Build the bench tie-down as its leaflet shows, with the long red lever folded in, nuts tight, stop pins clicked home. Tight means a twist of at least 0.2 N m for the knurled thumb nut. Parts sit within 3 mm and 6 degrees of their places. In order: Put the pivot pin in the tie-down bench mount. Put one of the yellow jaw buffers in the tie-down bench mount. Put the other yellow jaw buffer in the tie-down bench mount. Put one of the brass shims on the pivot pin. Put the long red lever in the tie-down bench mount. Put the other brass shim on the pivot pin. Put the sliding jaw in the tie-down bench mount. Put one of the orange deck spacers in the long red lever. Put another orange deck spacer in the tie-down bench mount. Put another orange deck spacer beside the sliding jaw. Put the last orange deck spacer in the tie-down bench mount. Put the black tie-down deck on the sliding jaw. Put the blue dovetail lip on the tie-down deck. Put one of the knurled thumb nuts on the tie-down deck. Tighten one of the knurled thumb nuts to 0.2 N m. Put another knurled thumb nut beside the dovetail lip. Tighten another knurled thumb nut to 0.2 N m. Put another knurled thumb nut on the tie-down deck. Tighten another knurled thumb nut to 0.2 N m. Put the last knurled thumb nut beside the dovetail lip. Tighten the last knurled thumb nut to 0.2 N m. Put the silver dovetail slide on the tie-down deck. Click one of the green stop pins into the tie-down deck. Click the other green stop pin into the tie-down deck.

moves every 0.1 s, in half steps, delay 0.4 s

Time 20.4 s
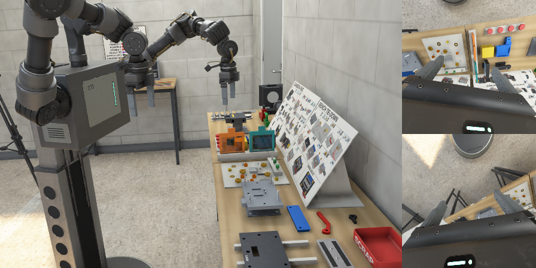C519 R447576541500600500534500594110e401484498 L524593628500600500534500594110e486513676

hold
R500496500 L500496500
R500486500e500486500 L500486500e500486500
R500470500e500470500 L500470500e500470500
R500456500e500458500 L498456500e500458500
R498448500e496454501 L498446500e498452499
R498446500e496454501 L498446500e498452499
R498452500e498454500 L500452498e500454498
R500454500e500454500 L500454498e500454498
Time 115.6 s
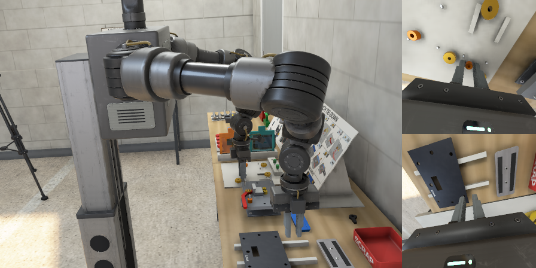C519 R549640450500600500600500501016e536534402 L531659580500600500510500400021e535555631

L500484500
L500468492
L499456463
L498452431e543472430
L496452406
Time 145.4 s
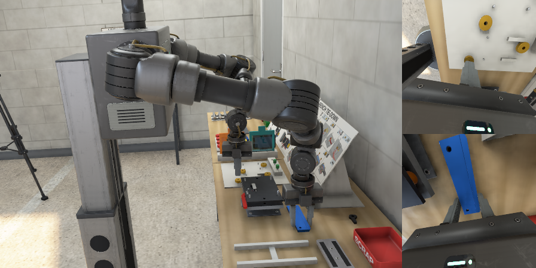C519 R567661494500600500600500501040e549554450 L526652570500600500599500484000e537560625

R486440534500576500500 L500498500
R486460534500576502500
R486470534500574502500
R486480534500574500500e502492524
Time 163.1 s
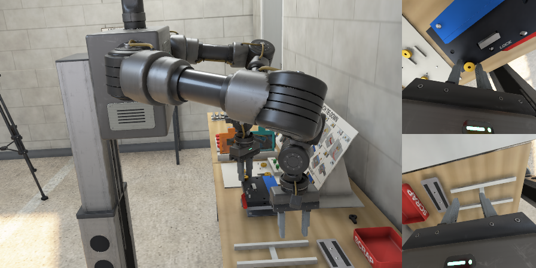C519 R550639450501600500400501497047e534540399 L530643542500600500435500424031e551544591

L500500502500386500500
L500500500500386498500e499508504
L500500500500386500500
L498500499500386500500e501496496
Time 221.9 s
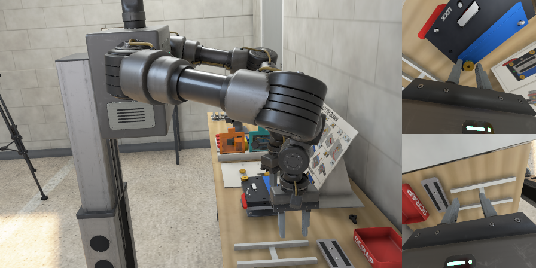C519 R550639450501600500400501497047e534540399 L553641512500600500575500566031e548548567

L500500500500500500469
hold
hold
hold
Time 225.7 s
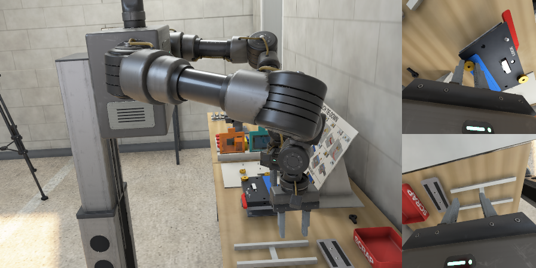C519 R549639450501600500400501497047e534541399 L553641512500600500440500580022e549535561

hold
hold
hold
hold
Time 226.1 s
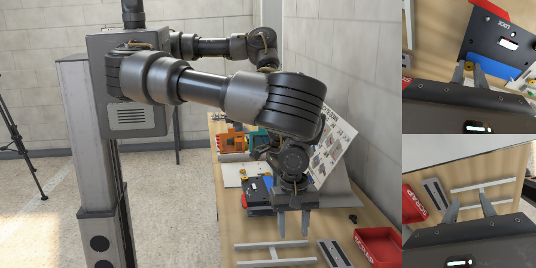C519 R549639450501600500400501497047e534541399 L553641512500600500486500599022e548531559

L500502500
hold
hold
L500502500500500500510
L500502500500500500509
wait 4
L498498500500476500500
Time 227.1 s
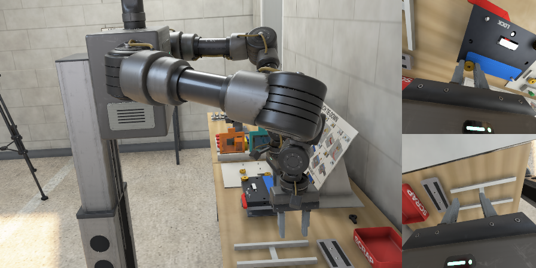C519 R549639450501600500400501497047e534541399 L553641512500600500487500599029e548531559

L500500500500434500500
L500500502500402500500
L500500502500390500500
L500500500500386500500
L500500500500386500500
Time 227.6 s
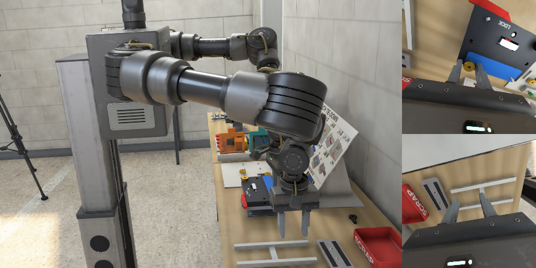C519 R549639450501600500400501497047e534541399 L553642512500600500482500598031e548532559

L500500500500386500500
L500500500500388500500
L500500500500388500500
L498500500500386500500
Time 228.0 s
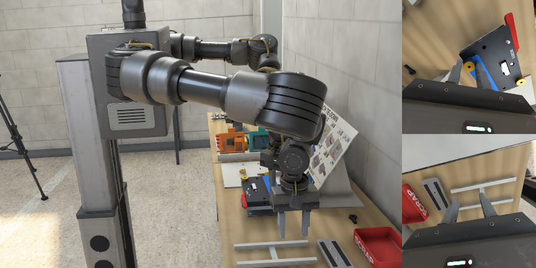C519 R550639450501600500400501497047e534541399 L553642512500600500421500562031e549538563

L498500500500386500500
L498502500500386500500e499512502
L500500500502386500500
L500500500502386500500e499496496
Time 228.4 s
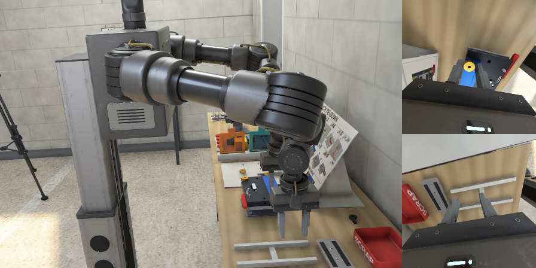C519 R550639450501600500400501497047e534541399 L553642512500600500401500489031e549544566

L500500500500386500500
L500498500500386500500e500498502
L500500500500386500500e500500500
L500500500500386500500e501492496
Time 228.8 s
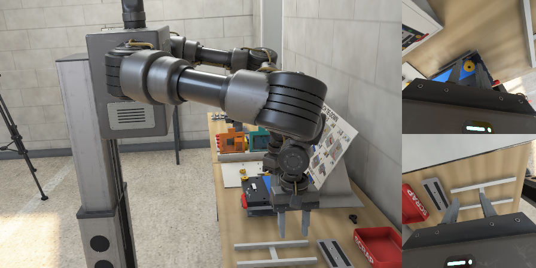C519 R550639450501600500400501497047e534540399 L553642512500600500438500421031e548548567

L500500500500386500500e500500500
L500498500500388500500e501496496
L500500500500386500500e500502500
L500500502500386500500e501498496
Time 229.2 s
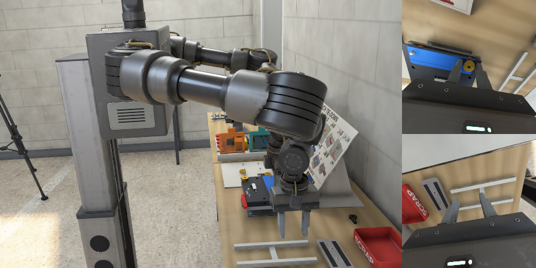C519 R550640450501600500400501497047e534541399 L553642512500600500512500401031e548548567

L499500502500386500500
L498498500500386500500e500498500
L498500500500386500500e500502498
L500500500500386500500e501494494
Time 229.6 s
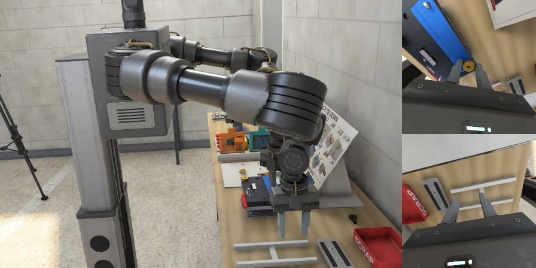C519 R549640450501600500400501497047e534541399 L553642512500600500578500438031e549548567

L500502500500386502500e500498498
L500500500500388500500e500496500
L500500500500410500500
L500498500500452500500
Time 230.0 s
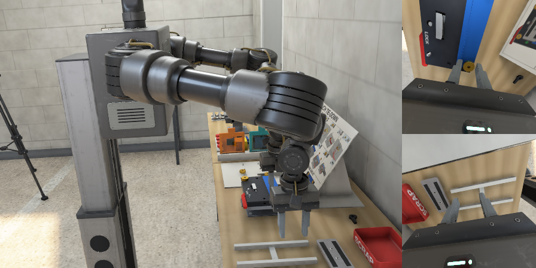C519 R550639450501600500400501497047e534540399 L553641512501600500599499512031e548548567

hold
L500500500500498500500
hold
hold
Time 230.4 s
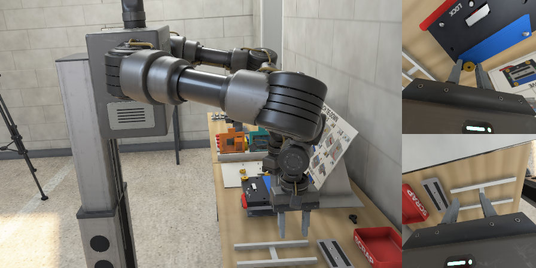C519 R550640450501600500400501497047e534541399 L553642512500600500566500575031e548548567

L500500500500500500469
hold
hold
hold
L499500502500508500500
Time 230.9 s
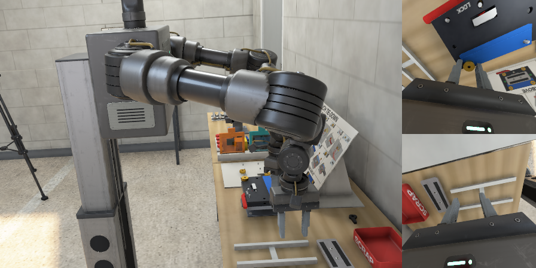C519 R550639450501600500400501497047e534541399 L553642512500600500560500580031e548549567

L499500502500542500500
L499500502500580500500e503476495
L499500502500604500500
L499500502500608500500
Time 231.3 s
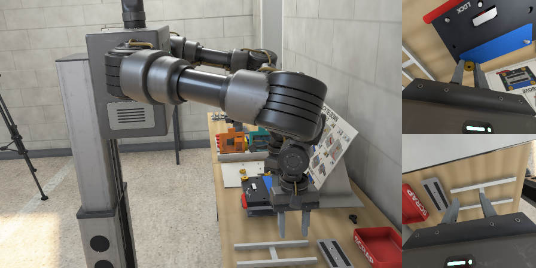C519 R550639450501600500400501497047e534541399 L553642512500600500560500580022e548549567

L499500502500610500500e502468489
L500500502500610500500
L500500502500610500500
L500500502500608500500
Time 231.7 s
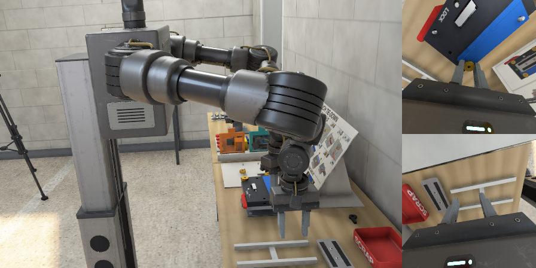C519 R549639449501600500400501497047e534541399 L553642512500600500589500545022e549545566

L500500502500608500500e498464482
L500500502500610500500e499480488
L500500502500608500500e499490496
L500500502500608500500e500500500
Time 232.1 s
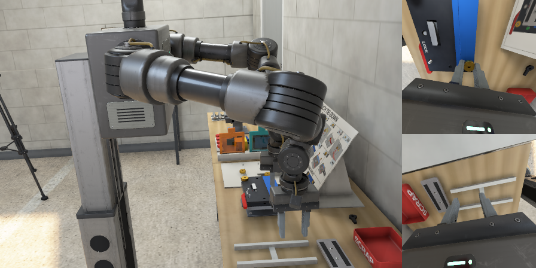C519 R549639449501600500400501497047e534540399 L553642512500600500596500472022e549540563

L500500502500608500500e500502500
L502500501500610500500e499498502
L502500501500608500500e500498498
L502500501500610498500e500496500
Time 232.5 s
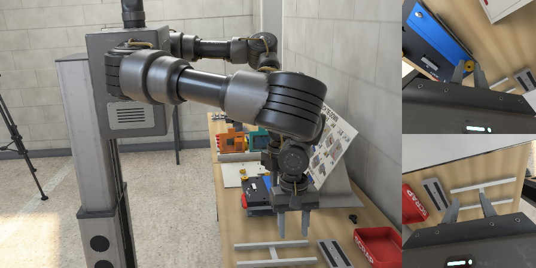C519 R549640449501600500400501497047e534541399 L553642512500600500551500414022e549536561

L502500500500608498500e500500500
L502498500500610500500e500498498
L502500500500608500500e500502500
L502500500500610500500e499504504
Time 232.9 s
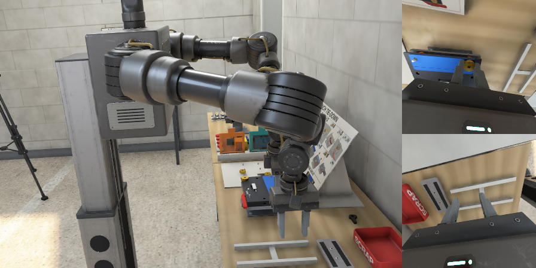C519 R549640450501600500400501497047e534541399 L553642512500600500478500402022e549535561

L502500500498610500500
L500500500498604500500e502500500
L500500500500586500500e500504502
L500498500500564500500
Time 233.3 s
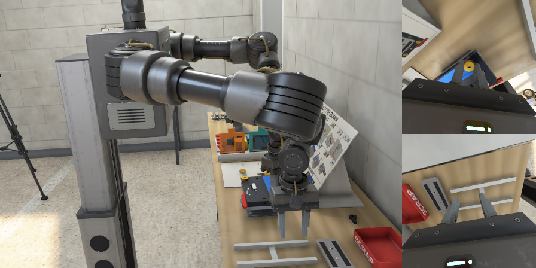C519 R549639450501600500400501497047e534541399 L553642512500600500418500443022e549535561

L500498500500552500500
L500498500500550500500e500504502
L500498500500550500500
L500498500500548500500
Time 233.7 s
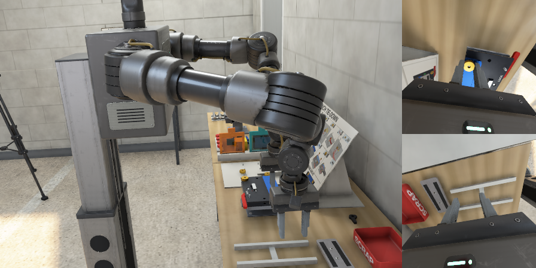C519 R549640449501600500400501497047e534541399 L553642512500600500400500509022e549536561

L500498500500548500500e500500500
L500500500500548500500
L500500500500550500500
L500500500500548500500
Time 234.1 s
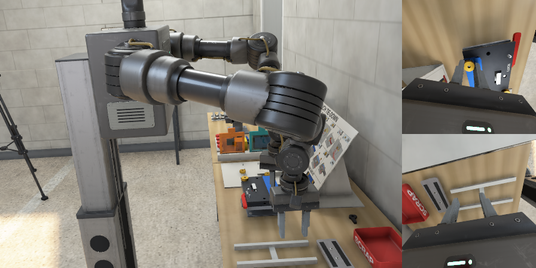C519 R550639449501600500400501497047e534541399 L553642512500600500410500543022e549536561

L500500500500532500500
hold
hold
hold
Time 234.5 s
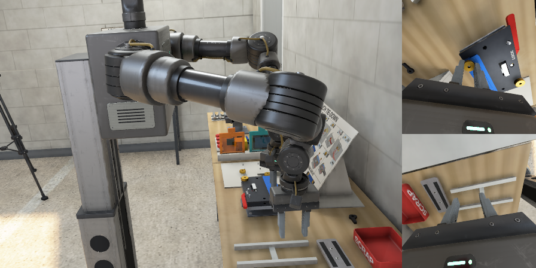C519 R549639450501600500400501497047e534541399 L553642512500600500429500571022e549535561

L498498500500500500510
L498498500500500500509
hold
L500500500
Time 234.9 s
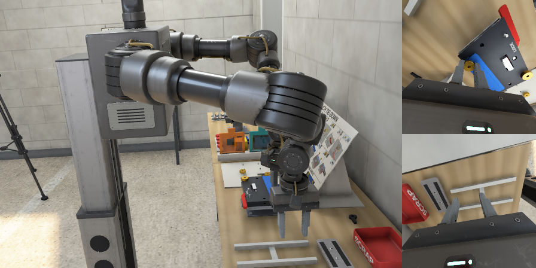C519 R550639450501600500400501497047e534541399 L553642512500600500439500579022e548534560

L500492500
L500476500
L494468520500494500500
L485474551500482500500
L479488583500470500500
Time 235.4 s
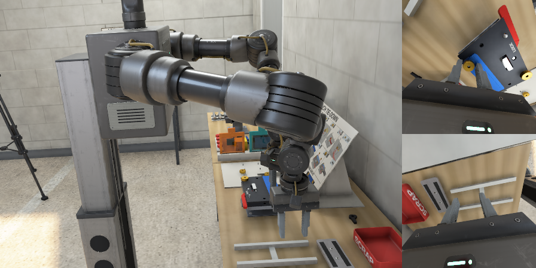C519 R549639450501600500400501497047e534541399 L553642512500600500439500579031e548534560

L476498604498462500500
L472504616498458500500
L469508618500456502500
L468512615500458502500
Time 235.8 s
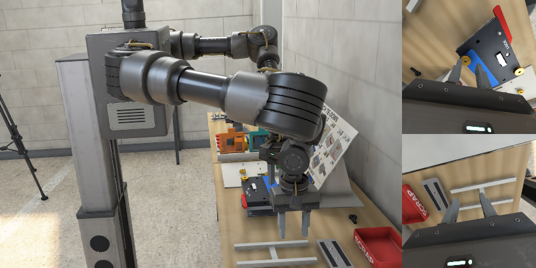C519 R549640449501600500400501497047e534541399 L552637516500600500435500576031e550530565

L469522612500458500500
L471530612502458500500
L471534612500460502500e471542612
L472536614500460502500e460550625
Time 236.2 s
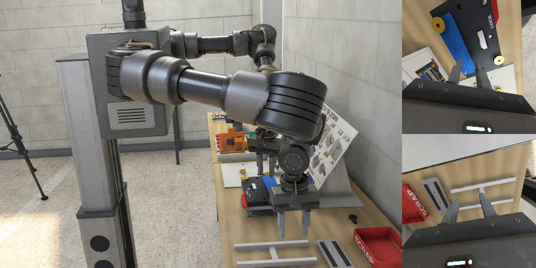C519 R550639450501600500400501497047e534541399 L546637538500600499417500555031e551530587

L470536614500458500500e450548625
L471536610500460500500e438548622
L473534601500462500500e434542610
L478528588502468500500e442526586
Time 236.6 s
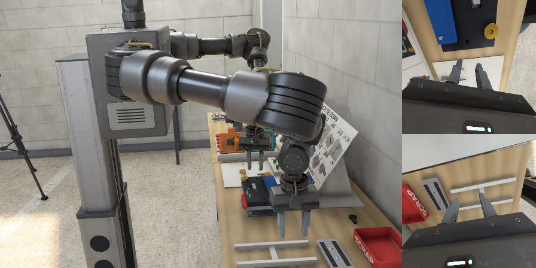C519 R549639449501600500400501497047e534541399 L541642560500600500404500529031e548536609

L484520561502478500500
L492510535500486500500
L497504513500494500500
hold
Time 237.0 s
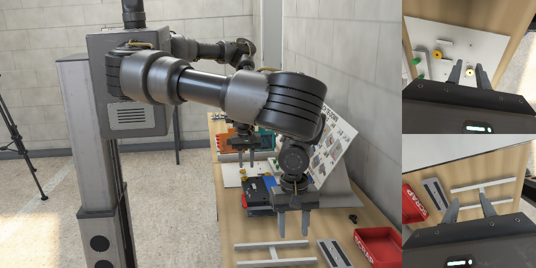C519 R550639450501600500400501497047e534541399 L535650583500600499400500502031e536545633

L500500498
hold
hold
L500508500500492500500
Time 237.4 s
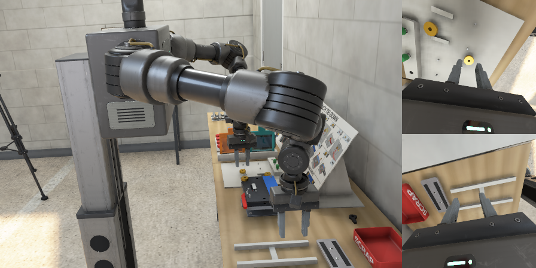C519 R549639450501600500400501497047e534541399 L533652591500600500400500490031e530547641

L502518500500486500500
L501526498500486500500
L501528498500492500500
L500524500500496500500
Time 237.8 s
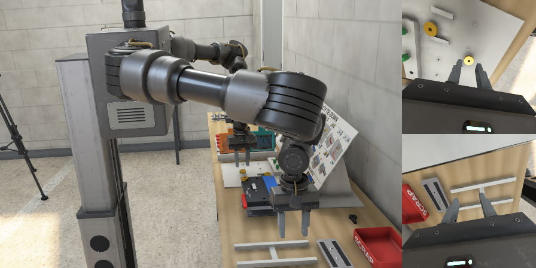C519 R549639450501600500400501497047e534541399 L533652591500600500401500490031e531547641

L500516500
L500508500
hold
hold
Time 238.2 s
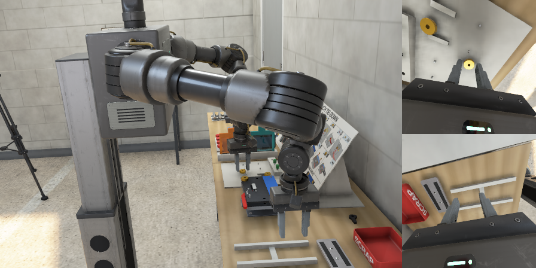C519 R550639450501600500400501497047e534541399 L533658591500600500402500482031e530550640

hold
L500500500500500500469
hold
hold
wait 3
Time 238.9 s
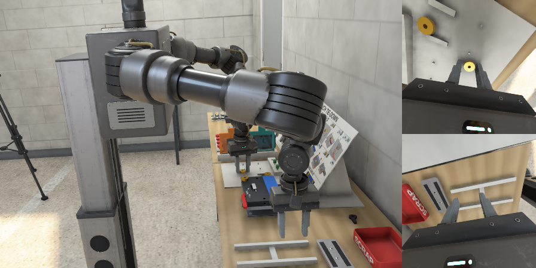C519 R550639450501600500400501497047e534541399 L533659591500600500402500482031e530552640

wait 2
L500482498
L499466494500496500500
L498460476500476500500
L497464453500452500500
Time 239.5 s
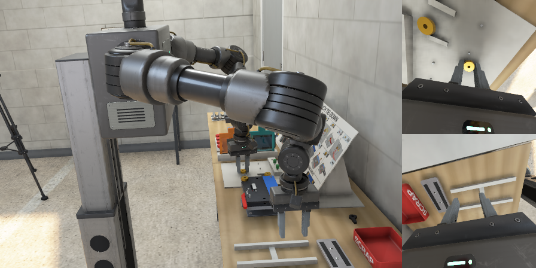C519 R550639450501600500400501497047e534541399 L533659591500600500402500482024e530552640

L499468434500436500500e539492448
L497470427500430500500e543492432
L498472424500428502500
L497472427500426502500
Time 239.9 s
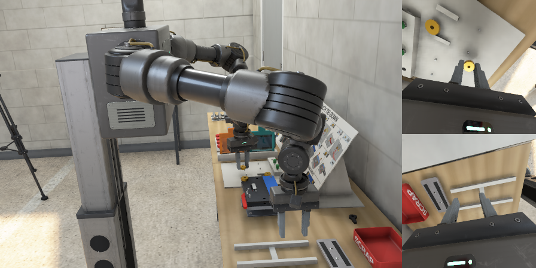C519 R549639450501600500400501497047e534541399 L533653588500600500404500471024e531549640

L495474427500426500500
L495472427502426500500
L497472425500426500500
L498472424500426500500
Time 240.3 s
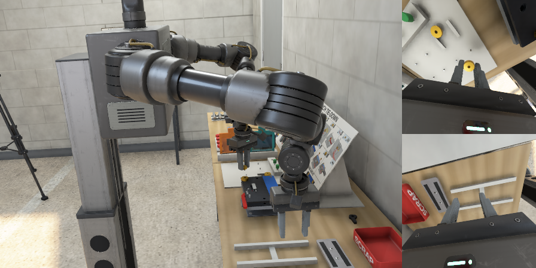C519 R550639449501600500400501497047e534541399 L532647573500600500428500430024e539548628

L497476425500426500500e524488418
L497480427500426500500e524470412
L497488427500426500500e518478413
L497494427500426500500e512492421
